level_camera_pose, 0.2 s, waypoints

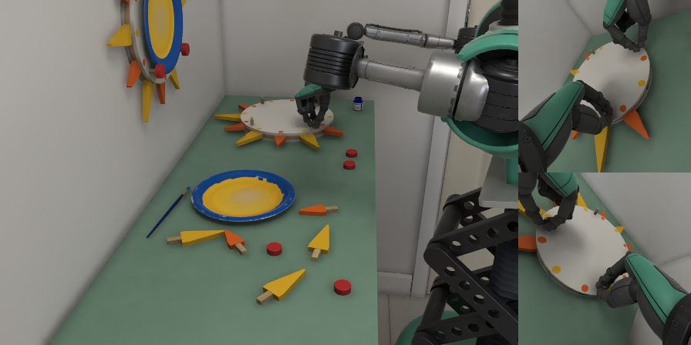R 168 555 1542, 0 100 0, -99 0 -14, 0, tips 15 38 124, 23 48 125, 6 55 125, -9 40 59, -21 39 54. L 138 558 1372, 0 100 0, 66 0 -75, 0, tips 15 -39 124, 24 -54 125, 6 -55 125, -10 -40 60, -21 -39 54. Base. Camera 603, -1 46 89, 100 3 0
R542639635500600500401500486000t500500500i500500500m500500500r500500500l500500500 L535640593500600500566500425000t500500500i500500500m500500500r500500500l500500500 B500500500

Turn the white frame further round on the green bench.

R543639633500600500401500489000t501508498i500499499m500494497r500501498l500501498 L533639592500600500564500423000t501491497i499504499m500505498r500499498l500500499
